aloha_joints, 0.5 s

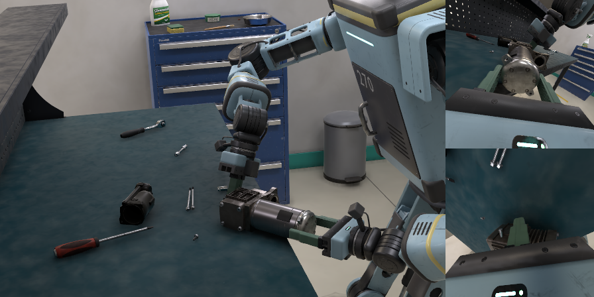R joints 88 29 -100 109 -133 59 136, 450 -30 32, 32 30 -90, -63 -64 -43, 0. L joints 9 54 -56 114 -127 -31 -28, 314 138 34, 72 -70 1, -70 -72 1, 71. Torso joints 468. Base. Camera 655 1385 697, -13 -93 -34, -99 15 -5
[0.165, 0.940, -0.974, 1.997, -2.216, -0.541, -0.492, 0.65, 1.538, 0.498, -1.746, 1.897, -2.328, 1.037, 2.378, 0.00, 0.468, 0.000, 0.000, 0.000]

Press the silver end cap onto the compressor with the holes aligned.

[0.175, 0.933, -0.981, 1.990, -2.222, -0.542, -0.485, 0.56, 1.537, 0.499, -1.745, 1.897, -2.328, 1.038, 2.377, 0.00, 0.468, 0.000, 0.000, 0.000]
